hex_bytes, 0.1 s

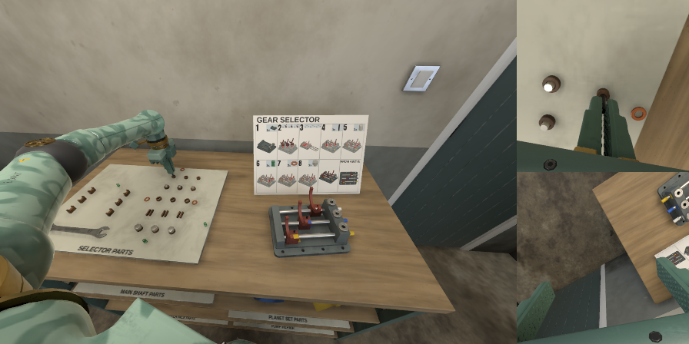R 509 44 210, 0 100 0, -93 0 36, 110. L -365 470 544, 0 100 0, 8 0 100, 5. Base. Camera 524, 0 66 75, 100 0 0

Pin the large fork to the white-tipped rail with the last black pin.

8008008008008008000007FE7FD78A800800800FFF800800800
